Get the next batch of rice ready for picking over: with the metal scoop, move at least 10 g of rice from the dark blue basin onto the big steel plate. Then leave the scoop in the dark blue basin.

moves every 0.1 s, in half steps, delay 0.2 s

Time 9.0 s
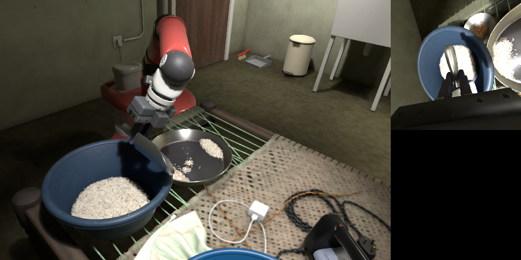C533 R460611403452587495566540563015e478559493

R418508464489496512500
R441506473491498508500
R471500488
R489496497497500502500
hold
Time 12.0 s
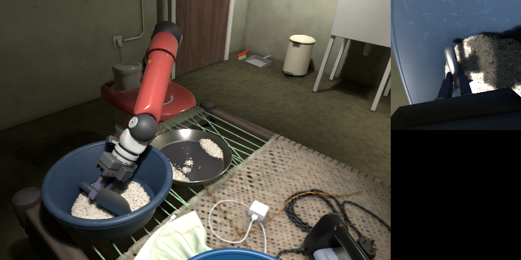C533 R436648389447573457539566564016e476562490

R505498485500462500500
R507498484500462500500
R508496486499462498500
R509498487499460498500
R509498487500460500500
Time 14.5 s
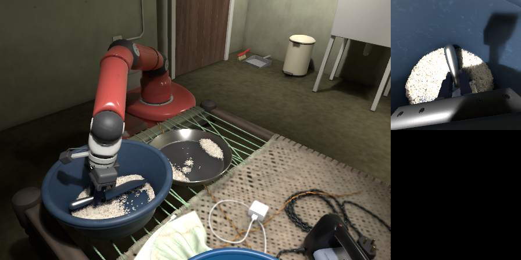C533 R436650388476597490443494582016e443578480

R511430498503490498500
R509424504502488499500
R507420512502488499500
R510414520501490497500
R516418525502492496500
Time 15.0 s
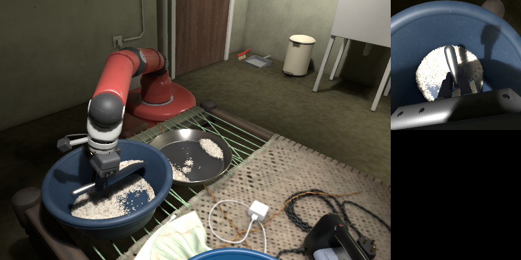C533 R439634388478597495435489576016e448581479

R518428524
R518444522502496499500
R511468514
R504486507
hold
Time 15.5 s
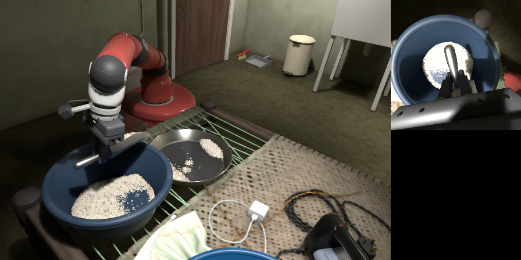C533 R443615393480598495430489571016e450572482

hold
hold
hold
hold
hold
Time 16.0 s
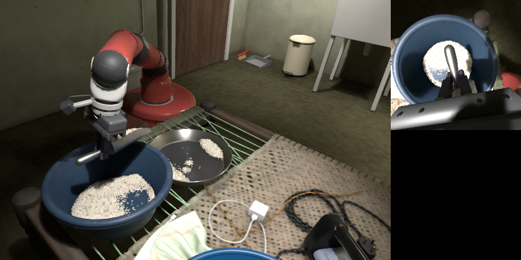C533 R443614394480598495430489571016e450572483

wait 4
R505496518503510501500
R509496537507518503500
R515496554509526506500
R519498564510532508500
R521496567510536508500
R521496567510536505500
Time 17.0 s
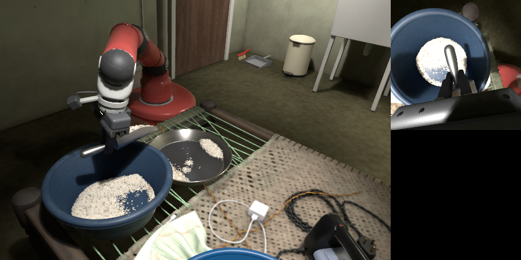C533 R446614402477597503442484580015e450566486

R521496567509538504500e497472521
R521496567509538504500
R521496567508538502500
R523496566506538501500
R523496566504538500500
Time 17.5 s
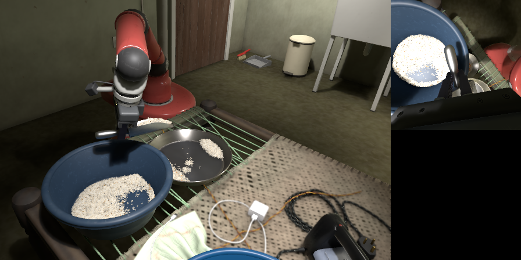C533 R451614419475595519473474593016e450556493

R522496564502536499500
R521498563500538500500
R521498563499538498500
R521500560497538499500
R520502558497538499500
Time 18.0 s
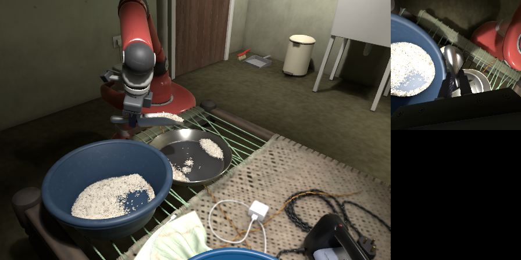C533 R457614436483595528506473596016e450545503

R520504558497538499500
R517504558496538500500
R520506558494536502500
R521512560497536502500
R523528559498534504500
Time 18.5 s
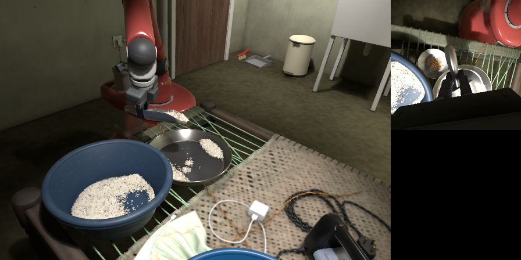C533 R462615451493596529539476589016e450536515

R521544555499528506500
R517562546503522508500
R511570536506516513500
R509554522507508522500
R509526514505502530500e522512474
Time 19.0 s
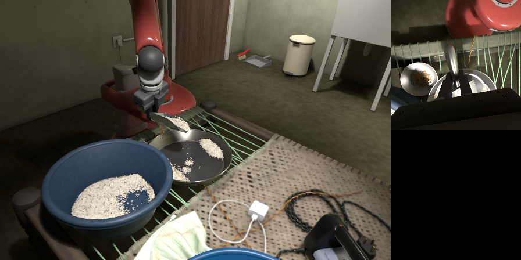C533 R467627464495595530562480576016e453531523

R508506505501498535500e528510480
R504498500497496537500e534510483
R505496497495494536500
R506494494493492538500
R507494496492490536500
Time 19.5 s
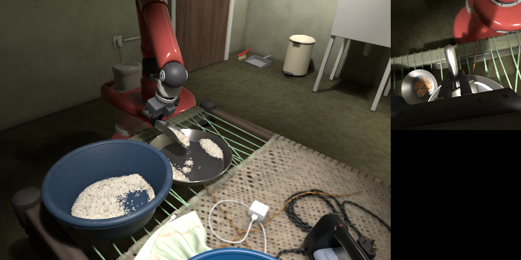C533 R469633466467589531566498575016e460534517

R507492496492490536500
R507488496491488534500
R507486496489486535500
R507484496488486534500
R508482495489484531500
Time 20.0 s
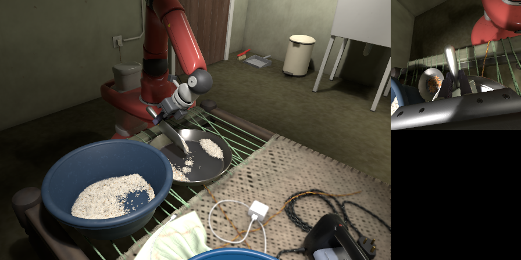C533 R471631465437575520555524580016e470537515

R508480495489482531500
R507478496487482532500
R508476495486482530500
R508474495487480527500
R507478496488482522500
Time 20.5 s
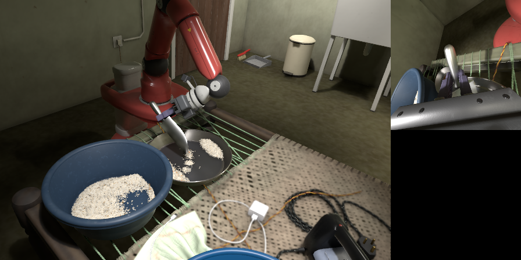C533 R473626463416555501532547582016e479538515

R503484498491488515500
R502490499494494509500
hold
hold
hold
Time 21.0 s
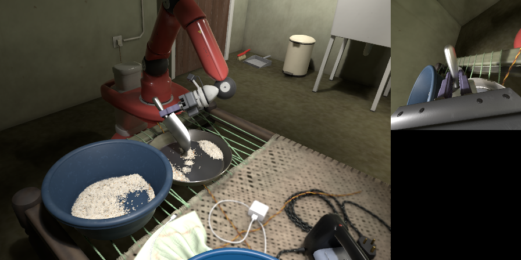C533 R474622462410541487515557581015e484539517

hold
hold
R497500499
hold
hold
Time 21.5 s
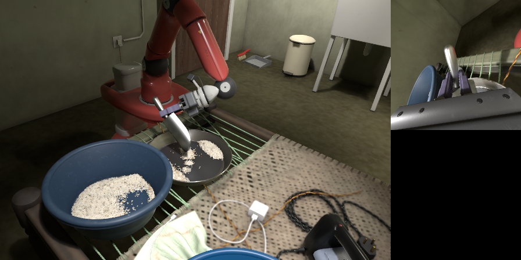C533 R474622462410541487515557581015e484539517

hold
R499494503501508497500
R499488503502518492500
R498482501503528489500e486504485
R498480501501532487500e484506482
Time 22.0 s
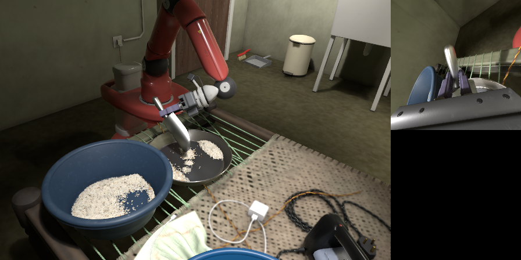C533 R474622462410542491519557580015e484539517

R498480501500534486500
R498480501500534486500
R497480499500536486500
R498480497500536486500
R500480496499534487500
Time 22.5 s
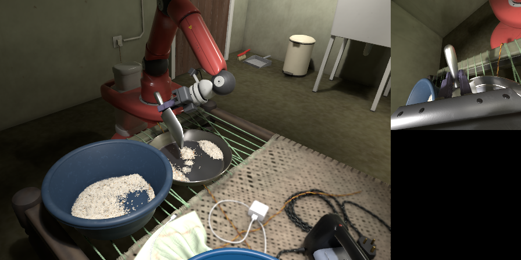C533 R474617462417553518548551571015e480540514

R500480496498534485500
R498482494498534485500
R500482493498534485500
R501480490496534486500
R500478488493534485500
